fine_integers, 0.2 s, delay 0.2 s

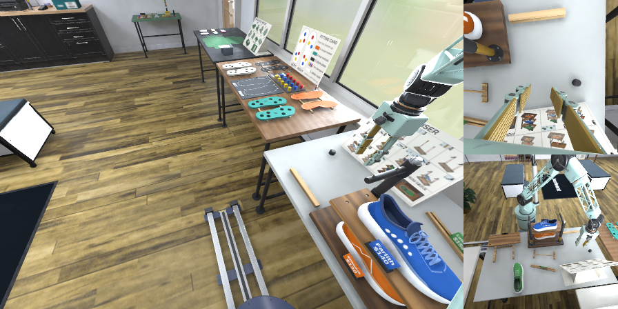R 820 89 153, -1 0 -100, 75 66 -1, 58. Base. Head 37 48. Camera 43 258 731, 53 41 -74, 61 -80 0
81997,8907,15319,-12936,-28515,158,5759,0,0,0,6508,8363

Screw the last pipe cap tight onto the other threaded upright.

88786,15841,11066,-6089,-30849,-66,5759,1,11,1,6493,8365
